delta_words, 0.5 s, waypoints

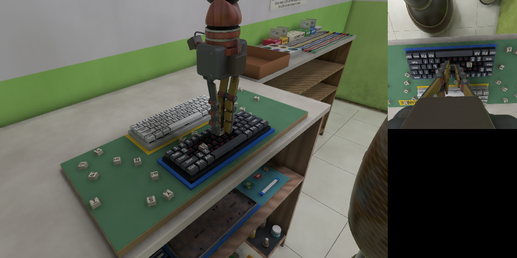R 49 281 449, 0 100 0, -74 0 -67, 14. Camera 364, -2 54 84, 100 3 0

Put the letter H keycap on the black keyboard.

R right 1 down 10 close 1
